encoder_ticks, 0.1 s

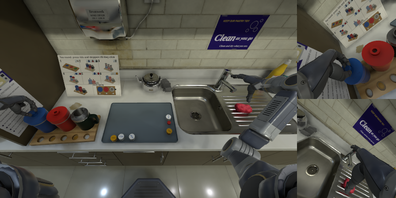R joints 41 47 3 84 30 -92 -34, 539 -483 224, 21 0 -98, 98 1 21, 96, tips -12 -11 117, 26 138 102, 4 140 113, -16 134 108, -36 121 88. L joints 76 57 -32 67 55 -87 -38, 441 604 172, 1 0 -100, -100 0 -1, 14, tips 15 -32 125, 24 -60 125, 6 -61 125, -10 -43 57, -22 -42 52. Torso joints 692. Base. Head 0 49. Camera 110 0 651, 66 0 -75, 0 -100 0
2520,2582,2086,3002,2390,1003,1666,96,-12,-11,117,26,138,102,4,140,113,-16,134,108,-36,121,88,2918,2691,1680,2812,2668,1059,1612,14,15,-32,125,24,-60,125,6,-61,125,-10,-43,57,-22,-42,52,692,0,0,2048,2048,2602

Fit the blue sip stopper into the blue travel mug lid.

2518,2582,2085,3000,2389,1005,1668,96,-12,-11,117,25,139,102,4,139,114,-15,133,108,-36,121,88,2915,2682,1677,2798,2664,1072,1602,0,18,-59,114,22,-48,120,5,-49,119,-10,-42,56,-21,-41,51,692,0,0,2048,2048,2602
